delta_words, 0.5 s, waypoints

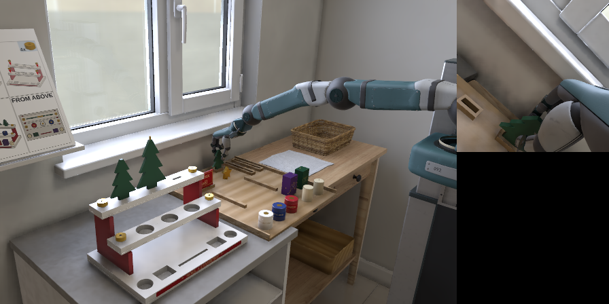R -16 561 1471, -10 99 9, -75 -14 65, 13, tips 15 27 125, 15 67 125, 7 43 74. Base. Camera 1439, 1 35 94, 100 -3 0

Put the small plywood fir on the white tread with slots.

R right 0 close 12t500510500i500493500m500500500 B500500500
